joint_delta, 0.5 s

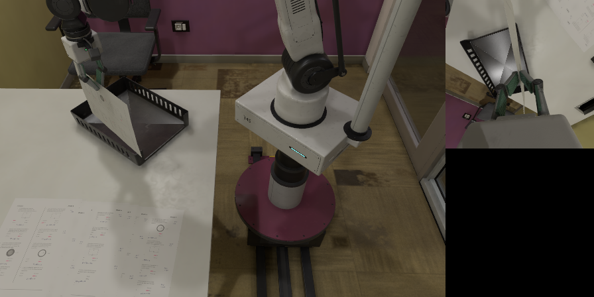R joints 35 19 112 1 90 -127, 541 -360 1022, 1 1 -100, 100 2 1, 2. Torso joints 228. Base. Camera 826 453 1623, -45 -48 -75, -71 70 -2

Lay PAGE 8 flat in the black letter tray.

R542529489495501405498 B500500500
